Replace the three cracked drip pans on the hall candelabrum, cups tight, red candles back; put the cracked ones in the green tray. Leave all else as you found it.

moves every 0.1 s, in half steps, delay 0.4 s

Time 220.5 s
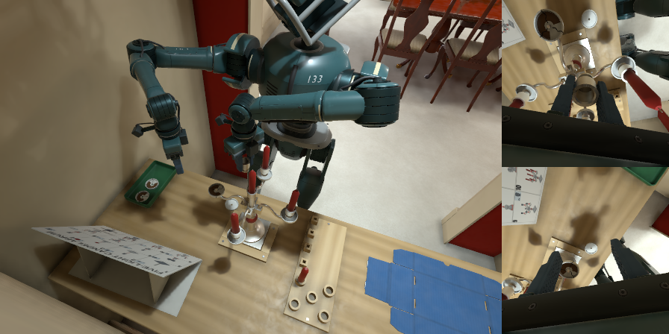C550 R450666389501600500471501596070e416611454 L504658386501600499583500556030e574581360

R544530483500500498500 L605488451502528498500
R520516492 L579496458500520498500
L551502471500512498500
L526504483500506498500
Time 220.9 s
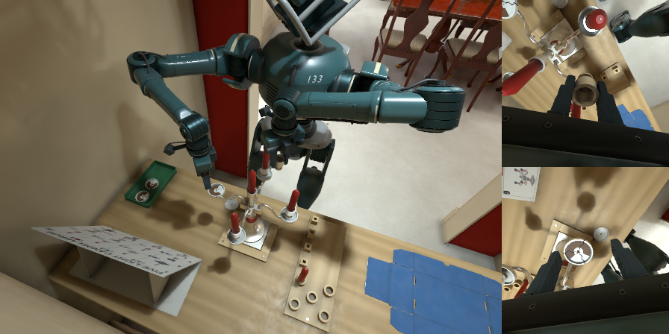C550 R470677383502600499471502596070e421614439 L530653381500600499595501530030e603584356

hold
hold
hold
R500518500
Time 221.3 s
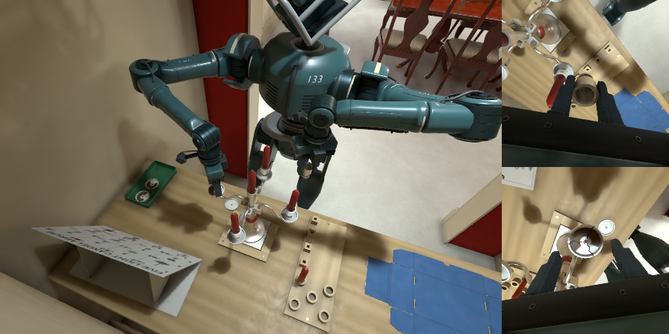C550 R474680382503600499471502596070e422615437 L544652373500600500598500518030e617588357

R500538500
R502544502
R502534500
R500520500
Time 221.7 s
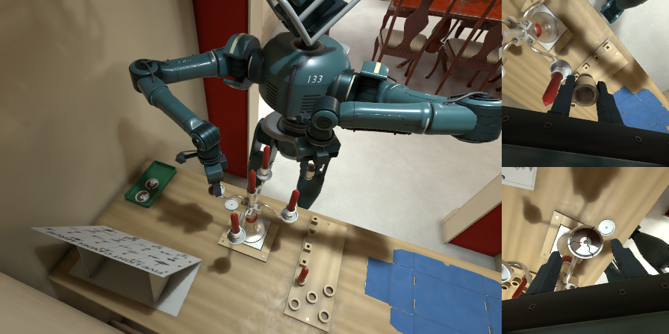C550 R473680382503600499471502596070e422615437 L545653373500600500599500517030e617588357

hold
R500500500
R500498500498500500481
hold
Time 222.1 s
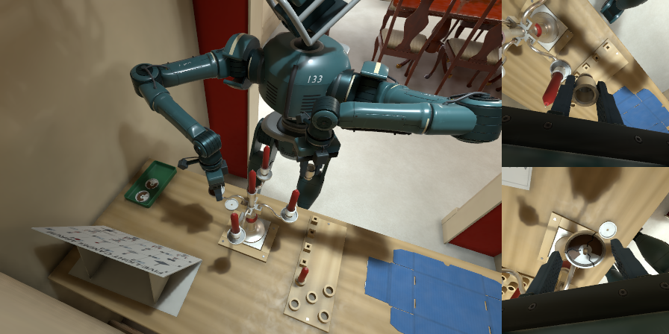C550 R474688382503600499471502596070e422619436 L545653373500600500599500517030e617588357

R500500500500500500500
hold
hold
hold
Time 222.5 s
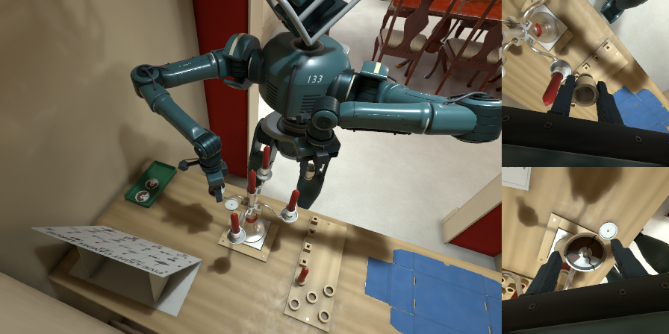C550 R474689382503600498471502596063e422619436 L545653373500600500599500517030e617588357

R500486500500500500494
R498470502
R490458508500498500500
R478460519500496500500
R453470541500494500500e475482561
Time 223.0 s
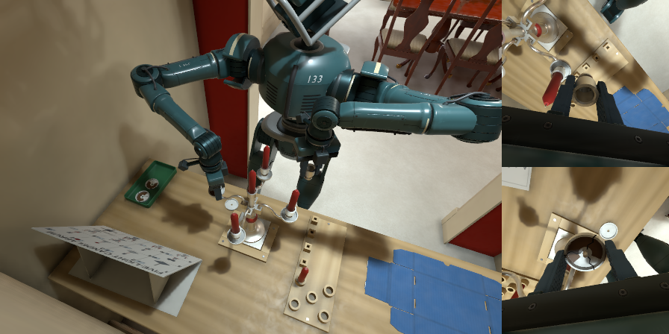C550 R474688382503600499471502596055e422618436 L545653373500600500599500517030e617588357

R430488566500490502500e466490593
R420510578500486502500
R418530582502484502500
R420546578502482502500
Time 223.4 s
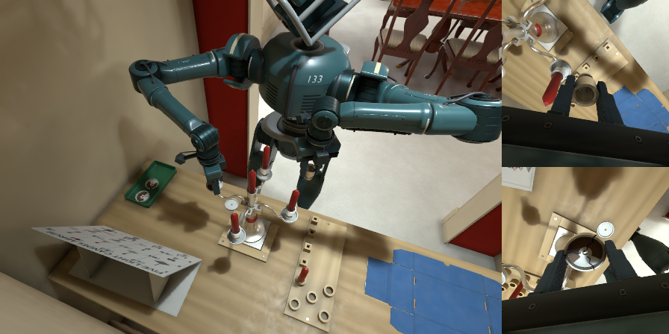C550 R470680384503600498469503595055e419615443 L545653373500600500599500517030e618589357

R422554576502482502500
R422560574500480502500
R424564570500480502500
R426568568500480504500
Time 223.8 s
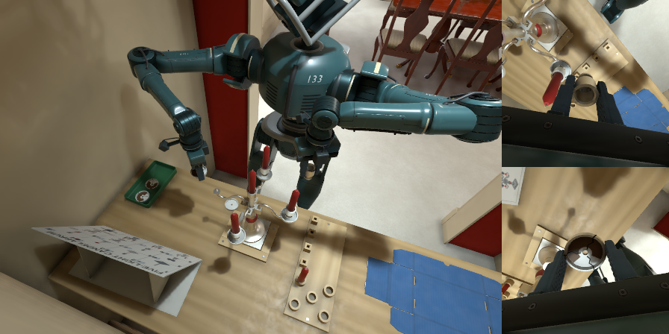C550 R454684401502600499460502591055e413618467 L545652373500600500599500517030e618588357

R424570566500480504500
R422570564500480502500
R421572562502480502500
R421572558500482502500
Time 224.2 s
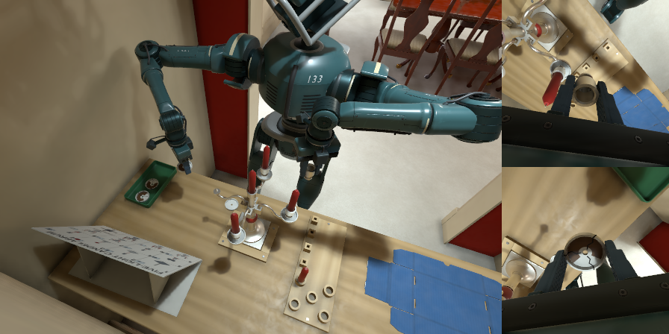C550 R438696416501600499447501585055e415622486 L545652373500600500599500517030e618588357

R421572556500482504500
R421570554500484502500
R427564550500488502500
R443552537500492502500
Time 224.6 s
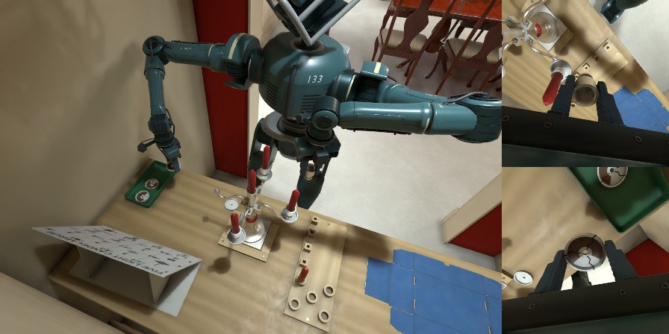C550 R422712429500600500435500576055e417624496 L545652373500600500599500517030e618588357

R464536521500494502500
R484518510
hold
R498500500
